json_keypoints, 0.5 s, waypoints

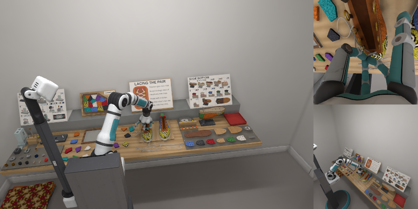R 556 -265 112, 7 17 -98, -91 -40 -14, 2, tips 0 -10 133, 100 -32 140, 7 8 133, -4 3 134, -89 -29 145. Base. Camera -833 -279 1203, 85 -6 -53, -10 -99 -5
{"arm": {"points": [547.4, -284.9, 230.4, 566.2, -260.7, 113.8, 546.6, -269.4, 110.9], "thumb": [0.0, -10.4, 132.5], "index": [99.6, -32.2, 140.2], "middle": [6.9, 8.4, 132.8], "ring": [-4.1, 3.1, 133.9], "little": [-89.2, -29.1, 145.4]}, "base": [0.0, 0.0, 0.000]}

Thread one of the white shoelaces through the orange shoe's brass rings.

{"arm": {"points": [553.2, -286.4, 221.5, 571.0, -262.7, 104.8, 552.9, -270.7, 102.1], "thumb": [0.0, -6.6, 129.9], "index": [99.5, -32.2, 140.7], "middle": [3.6, 5.2, 129.7], "ring": [-0.8, 0.4, 130.6], "little": [-89.1, -29.1, 145.4]}, "base": [-0.1, -0.2, 0.000]}
